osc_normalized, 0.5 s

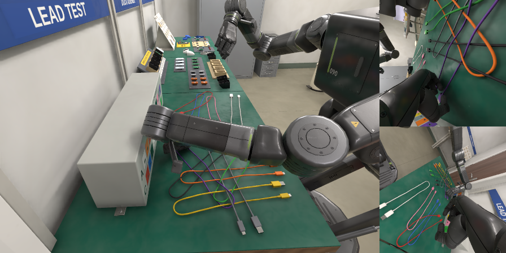R 408 -301 192, 41 0 -91, 0 100 0, 10, tips 18 29 106, 17 64 108, 6 44 74, -10 40 66, -21 39 60. L 608 63 0, 39 -43 -82, 87 47 16, 4, tips 17 -32 106, 19 -59 105, 6 -43 74, -10 -40 66, -21 -39 60. Base. Camera 568 560 431, -2 -83 -56, -100 3 -2

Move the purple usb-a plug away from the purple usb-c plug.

[0.000, 0.000, 0.000, 0.000, 0.000, 0.000, 0.79, 0.000, 0.000, 0.000, 0.000, 0.000, 0.000, 0.000, 0.000, 0.000, 0.000, 0.000, 0.000, 0.000, 0.000, 0.000, 0.003, -0.010, -0.002, 0.000, 0.000, 0.000, 1.00, 0.000, -0.032, 0.000, 0.009, 0.047, -0.010, 0.000, 0.000, 0.000, 0.000, 0.000, 0.000, 0.000, 0.000, 0.000, 0.001, 0.000, -0.002]
